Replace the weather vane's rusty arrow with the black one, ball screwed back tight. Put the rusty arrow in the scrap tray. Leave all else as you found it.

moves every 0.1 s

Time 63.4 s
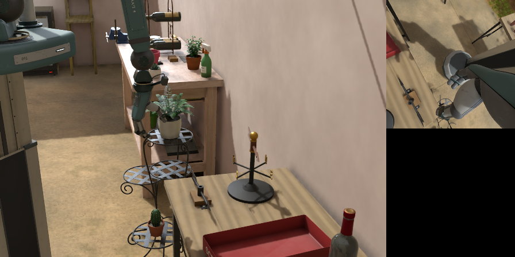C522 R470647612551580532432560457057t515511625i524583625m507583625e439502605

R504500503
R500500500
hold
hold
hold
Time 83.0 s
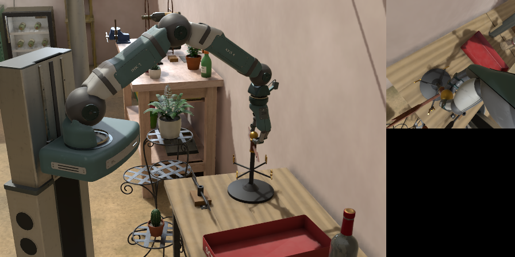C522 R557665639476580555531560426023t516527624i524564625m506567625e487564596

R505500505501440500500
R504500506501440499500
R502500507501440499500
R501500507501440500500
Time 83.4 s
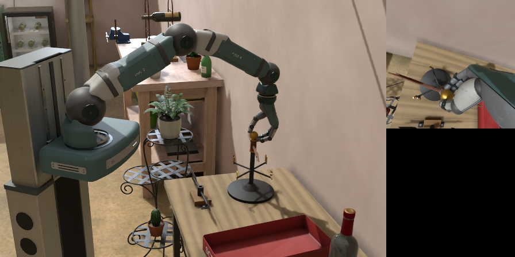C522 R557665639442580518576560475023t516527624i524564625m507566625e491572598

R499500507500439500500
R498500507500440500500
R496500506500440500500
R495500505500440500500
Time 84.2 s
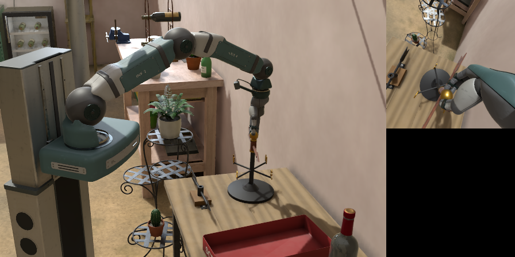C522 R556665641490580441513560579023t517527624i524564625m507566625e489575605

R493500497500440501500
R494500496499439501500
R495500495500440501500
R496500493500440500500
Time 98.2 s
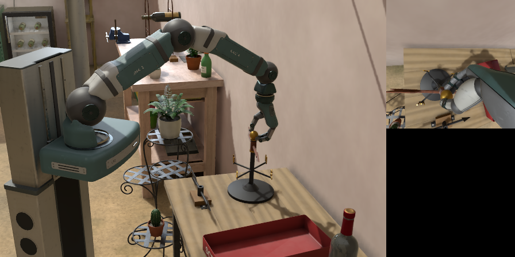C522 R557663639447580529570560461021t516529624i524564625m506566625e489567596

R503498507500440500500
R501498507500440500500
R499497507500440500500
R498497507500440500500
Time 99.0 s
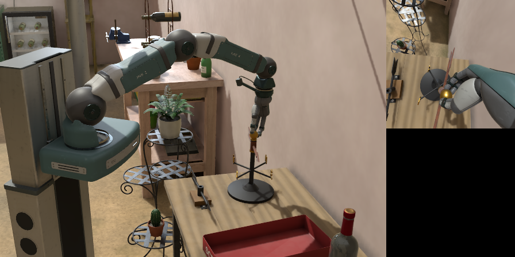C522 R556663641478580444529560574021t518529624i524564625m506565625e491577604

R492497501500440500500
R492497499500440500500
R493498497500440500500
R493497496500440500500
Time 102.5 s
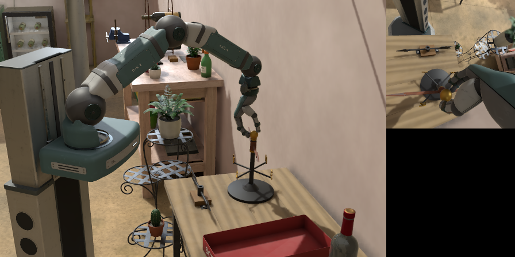C522 R555663640546580461439560551032t515524624i524570625m506571625e484567605

R507501503500560500500i500501500
R507500502500560500500
R507500501500560500500t500499501
R507500499500560499500
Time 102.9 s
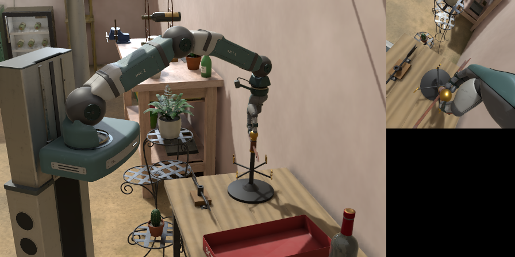C522 R556663641494580440507561579033t515523624i524571625m506571625e489575605

R507500497500560499500
R507500496500560499500
R506501495500560500500
R504500494500559500500
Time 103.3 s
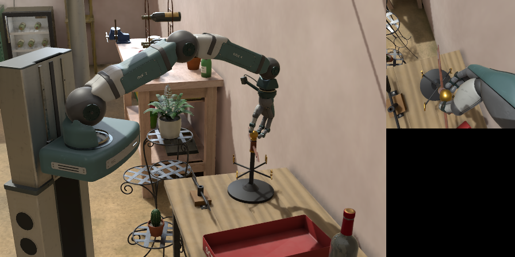C522 R557663641455580460560560553033t515523625i524571625m506571625e492577602

R503499493500560500500
R501500492500560499500
R500500492500560500500
R498500493500560500500
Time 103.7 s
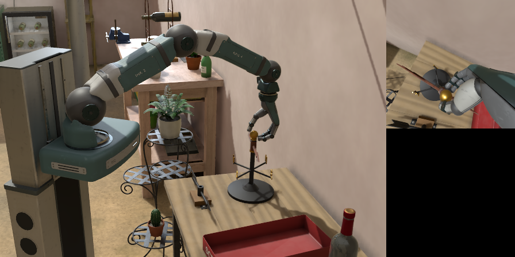C522 R557663639441580514578560482033t515523625i524571625m506571625e491571598

R497500493500560500500
R495500493500560500500
R494500495500560500500
R493500497500560500500
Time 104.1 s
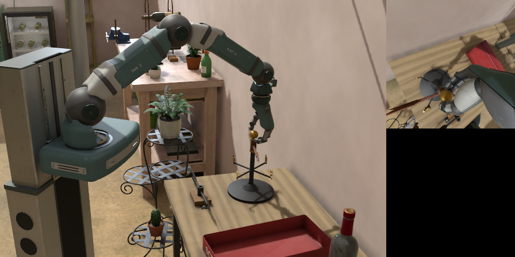C522 R557663638466580550544560434033t515523625i524571625m506571625e486563595

R493500498500560500500
R492500499500559500500
R492500501500559500500
R493500503500557500500
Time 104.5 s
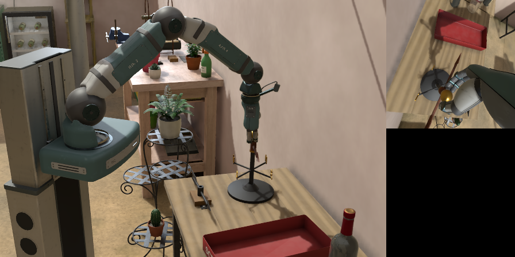C522 R556663638522580556472561426033t515523625i524571625m506571625e482558596

R494501503500551501500
R497500502500533501500
hold
R500500499500502500500
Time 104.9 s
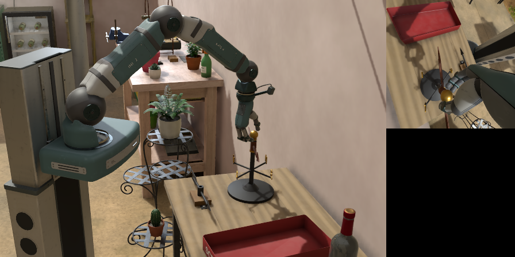C522 R555663638545580539440560448033t515523625i524571625m506571625e481558598

hold
R500500500
Rt500506500i500495500m500495500
R500500500500499500500
R500500500500497500500t500506500i500495500m500495500
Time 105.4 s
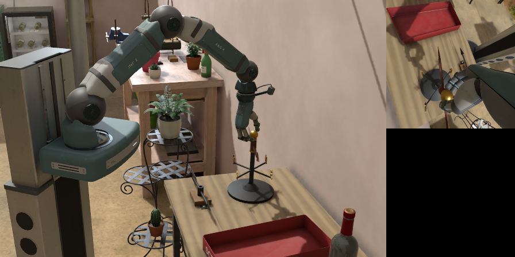C522 R555664638545580540440560448028t515525625i524568625m506568626e481558598

R500500499500496500500t500500499i500495500m500499500
R500500499500496500500t500503499i500499500m500498499
R501500500500497500500t501511497i499496499m500495498
R501499500500494500500t501518495i499494498m500493497
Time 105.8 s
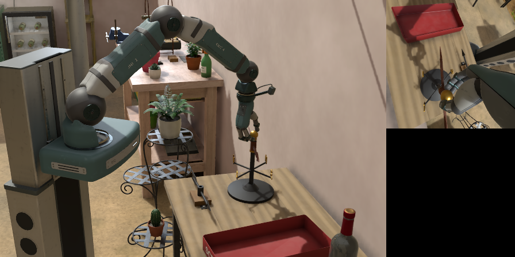C522 R555664638543580542443560444025t515526624i524565626m506567625e481558598

R503499498500479500500t501519495i499493498m500491497
R505498497500461500500t501519495i499492498
R507498497500448500500t500520494i498491497m500489496
R507498498500443500500t501522493i498490497m500488495
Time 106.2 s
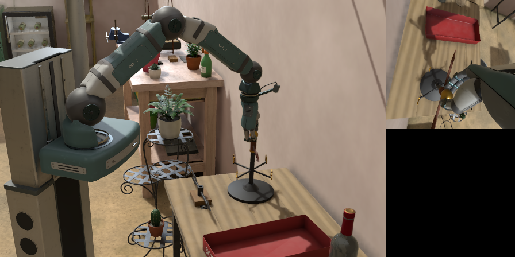C522 R556663638524580555467560427023t516528624i524565626m506568626e482559596

R508498499501441499500t501523492i498489496m500487494
R508498501501440499500m500487495
R507497503501440499500
R506497504500440500500
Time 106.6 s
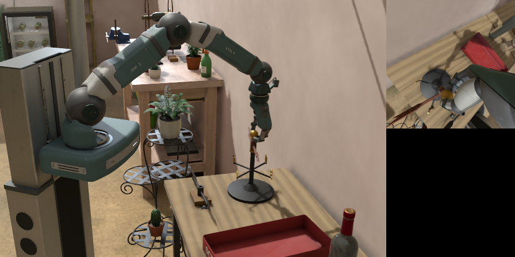C522 R557663639475580555532560427022t516529624i523565625m507567625e487564595

R505499505500440500500t501520493i499490497m499488495
R504500507500440500500t500515496i499493498m499490497
R502500507501440499500t501516495i499492498m499490496
R500500507501440499500t501519494i499491497m500489495
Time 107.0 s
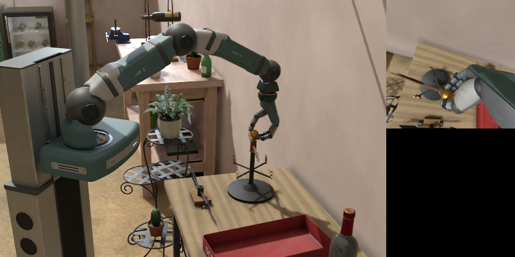C522 R558663640441580511578560485023t515529624i524565625m506567626e491571598

R499499507500440500500t502521493i499490497m500488495
R498499507500440500500t502522493i498489497m500487495
R496499506500440500500
R494499505500440500500
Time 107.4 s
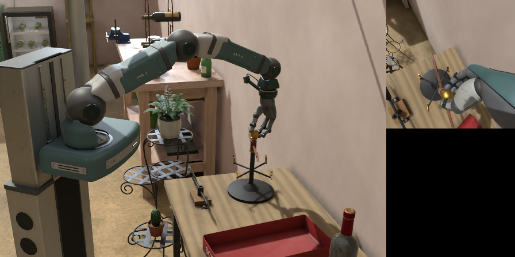C522 R557663640449580468567560542022t515529624i524565625m507567625e492577602

R493499504500440500500
R493499503500440500500t502519494i498491497m499489496
R492499501500440500500t501517495i499492497m499490496
R492499499500440500500t502519494i499491497m499489496
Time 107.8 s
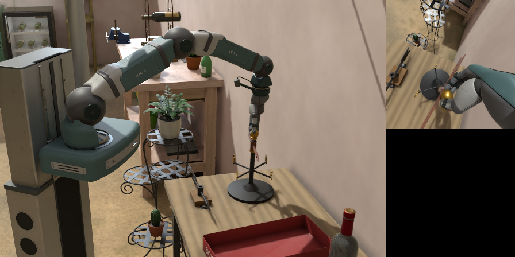C522 R556663641491580440512560579022t515529624i524565625m506567625e489574605

R493499497500441500500t502521493i498490497m500488495
R493499496500440500500t502522493m500487495
R494499495500440500500
R495499494500440500500
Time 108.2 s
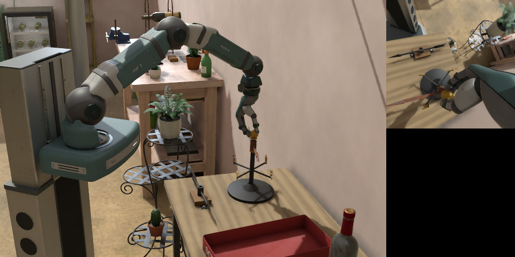C522 R555662640544580458443560555022t515529624i524565625m506567625e484566604

R497499493500440500500
R498499492500441500500
R500499492500444500500
R501499493499449501500
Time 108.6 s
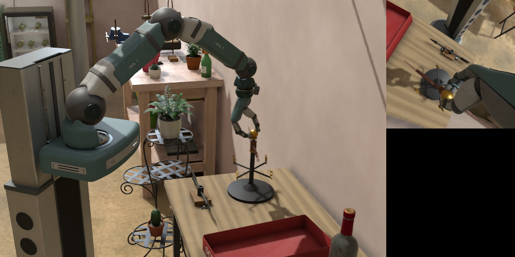C522 R555662639561579504421561495022t515529624i524565625m506567625e480560601

R501500496499468501500t502519494i499491497m499488495
R500500499500487500500t501515496i499493498m499490496
hold
R500499500
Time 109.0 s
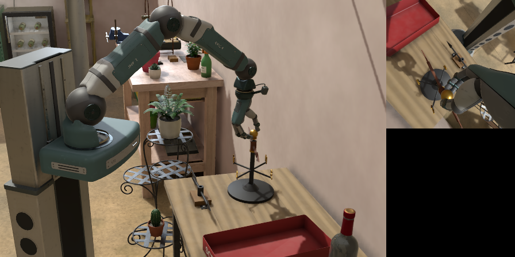C522 R555662639556580521425560472022t515529624i524565625m506567625e480558599

R500498500
R500493500
R499487498
R497482492500501500500
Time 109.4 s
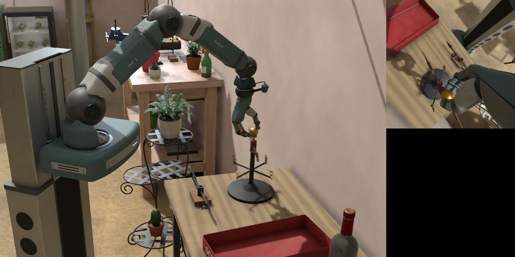C522 R555660639556580521425560472022t515528624i524565625m505567625e479557599

R494482483500503500500
R489493470500505500500t501517495i499493498m500489496
R485505458500506500500t501519494i499492498m500488496
R483513452500507501500t501521493i499491497m500487495
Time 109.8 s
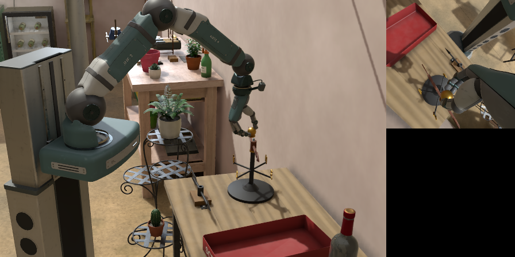C522 R551657627558580518424561476020t515530624i524564625m505567625e475551593

R484515451500508501500
R486519452500508500500i498490497m500486494
R488524454500508500500t501522493
R493530457500509501500
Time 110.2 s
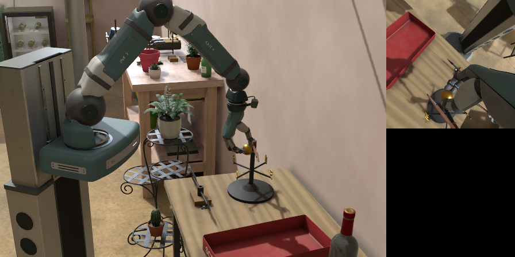C522 R545665607559580512422561485020t515530624i524563625m505566625e474547585

R498535461500509501500
R504541467500508500500
R508544473500507500500
R512547478500506500500
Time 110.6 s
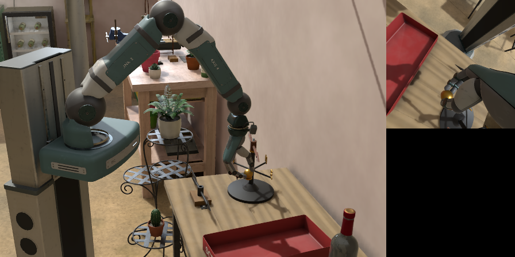C522 R546682593560580504420560494020t515530624i524563625m505566625e483554581

R515548481500505500500
R514549484500504500500
R511549487500503500500
R507546492500502500500
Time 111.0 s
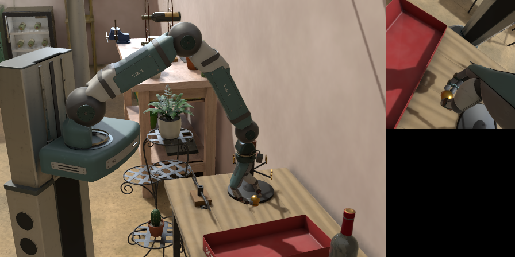C522 R552702586560580501420560499020t515530624i524563625m505566625e496569580

R504541495
R501531498500501499500
R500521499
R499512500
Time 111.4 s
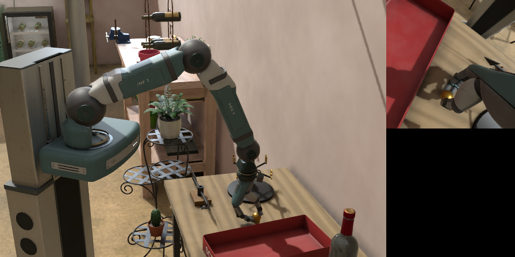C522 R553716584560580500420560500020t515530624i524563625m505566625e501580580

R499507500
R499503500
R499503500t502523492i499493498
hold
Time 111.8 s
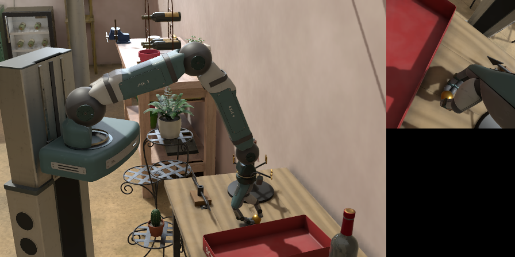C522 R553718584561580500420561500020t515529625i523562624m505565624e502581580

Rm500489496
Rt500519494i499495498m500492497
Rt500506498i500498499m500497499
R499501500t500499500i500501500m500501500
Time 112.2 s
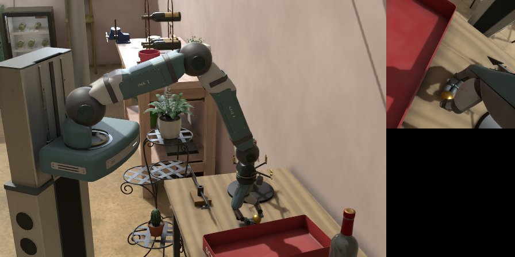C522 R553718584561580500420561500021t515527625i524561624m505565624e502581580

R499500500t500498500i500504500m500503500
R498498501t500496500i500506501m500506501
R494491501t500485499i500518501m500518501
R490481502500501500500t500485499i500515501m501513501
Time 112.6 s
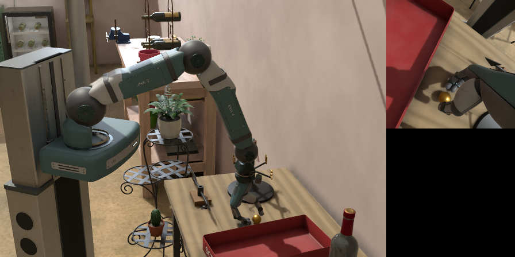C522 R551716585560580500420560500044t515517625i524574625m505577625e501580580

R487467509501509498500t500492499
R487457517502519495500t500499500
R488452526503528493500i500501500
R489451530505533493500
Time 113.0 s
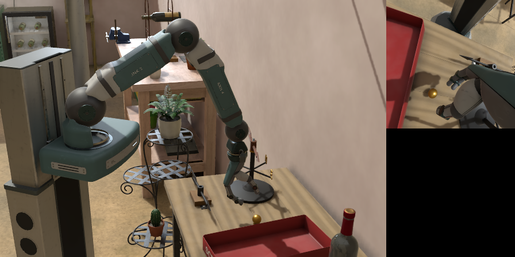C522 R546698592564575484429566525053t515513624i524580625m506580625e492565584

R491450532507535493500
R492450531509536494500
R493450531510536494500
R494450532512538495500
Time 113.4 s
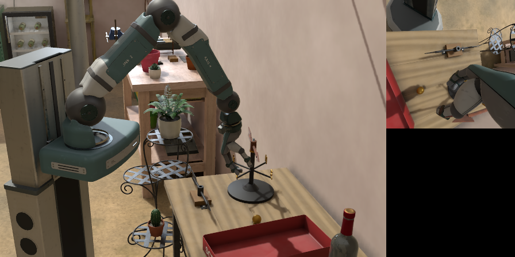C522 R543679602558573464454566559052t515513624i524580625m506581625e479551587

R497452534515542496500
R501456536518546496500
R507465535520548497500
R512474534522548498500
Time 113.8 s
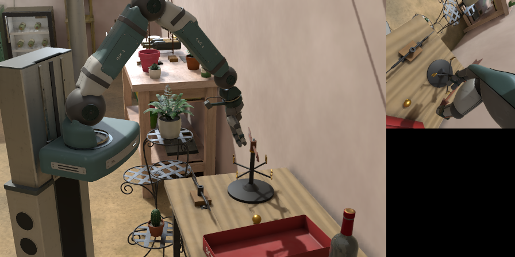C522 R543660617532583454512545588052t515513624i524580625m506581625e469544587

R516485531524548500500
R518491530526547500500
R520495528527546501500
R520496526528545502500
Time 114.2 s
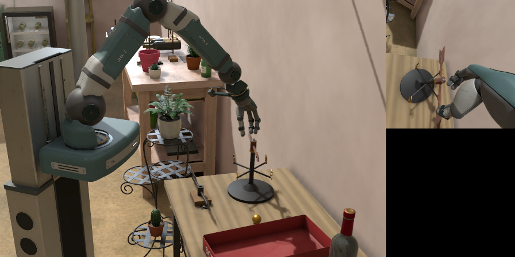C522 R550657630505597475568515572052t515513624i524580625m506581625e470545589

R519499525529544503500
R517503522529540504500
R512511515522530503500
R506519507514519503500
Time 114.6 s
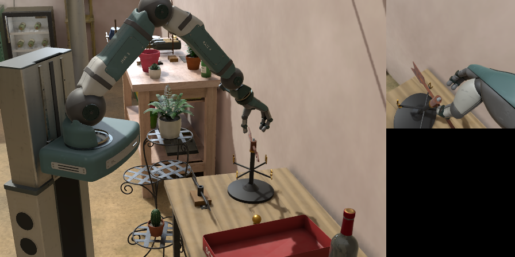C522 R556660639496599510595501533052t515513624i524580625m506581625e473548591

R501515502507510501500
R500506500
hold
R500500499500500500500
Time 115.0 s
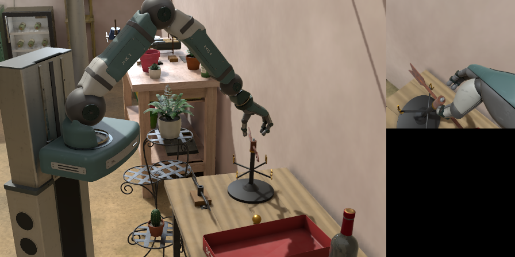C522 R556663639496599514596500527052t515513624i524580625m506581625e475550592

R500502500t500505500i500495500m500495500
R500509500
R500517500t500505500i500495500m500495500
R500523499t500504500i500495500m500495500
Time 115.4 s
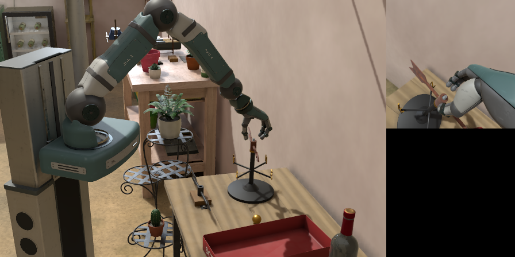C522 R556667639496599514596500527042t515518625i524575625m506575625e477552592

R500521499t500504500i500495500m500495500
R499514499t500504500i500495500m500495500
R500505500t500504500i500495500m500495500
Rt500505500i500495500m500495500
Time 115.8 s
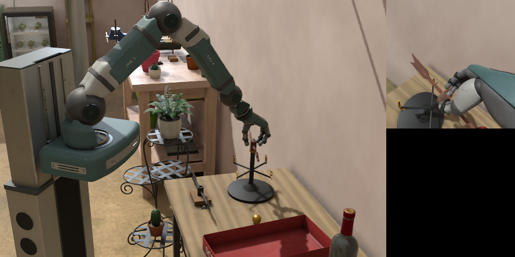C522 R556672639496599514596500527031t516522625i524568625m506569625e480555594

Rt499505500i500495500m500495500
Rt499505500i500495500m500495500
Rt500505500i500495500m500495500
Rt500505500i500495500m500495500
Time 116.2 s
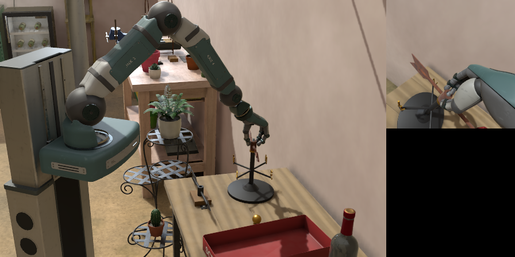C522 R556672639496599514596500527020t515528625i524563626m506563625e480555594

Rt500505500i500494500m500495500
Rt500500499i500499500m500495500
Rt501507498i499497499m500498499
Rt502519494i498492497m500494496
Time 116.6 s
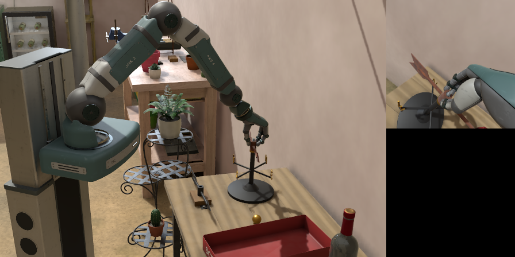C522 R556672639496599514596500527016t515529624i524560626m506560626e480555594

Rt503527491i498488495m499490494
Ri498487495
Rm499489495
Rt503525491
Ri497487495m500488495
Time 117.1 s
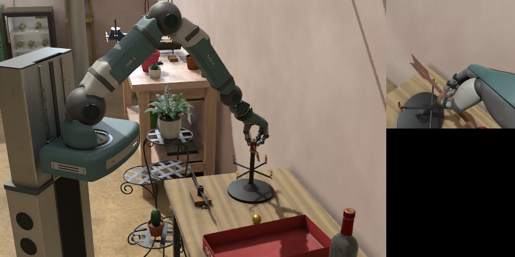C522 R556672639496599514596500527014t515531624i524560625m505560625e480555594

R500498500t503526490i497486495
R500492500t503527489m500488494
R500484500
R500479500t503528489i497485494m500487494
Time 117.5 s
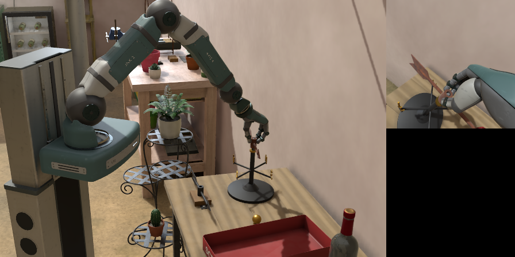C522 R556669639496599514596500527013t515532624i524560626m506560625e478553593

R500477500
R500476500
R500474498
R500474486501504502500
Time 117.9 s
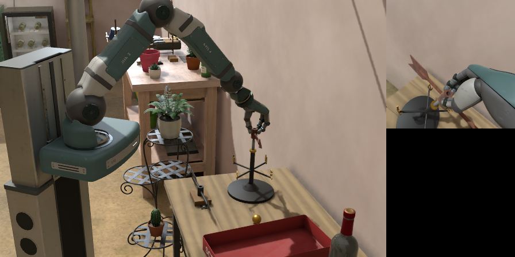C522 R556659639496599514596500527014t515532624i524560626m506560625e474549591

R501478472502510504500
R502491458503515507500
R502506449503518508500
R502514444504520508500
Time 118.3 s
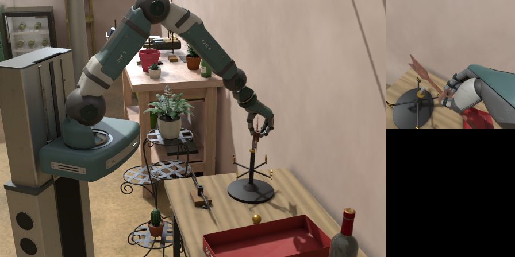C522 R557657621490597520599509505014t515532624i524560626m506560626e472545584

R502515443504521508500
R501516442504521508500
R501518443504521507500
R501521443504521507500
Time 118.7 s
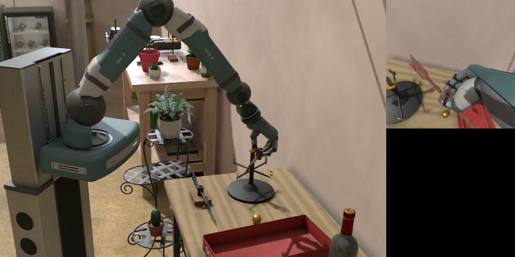C522 R557664599488595530595520476014t515532624i524560626m506560626e475545576

R501522444504521507500
R501524444504521506500
R501526446504521506500
R500527447504520506500
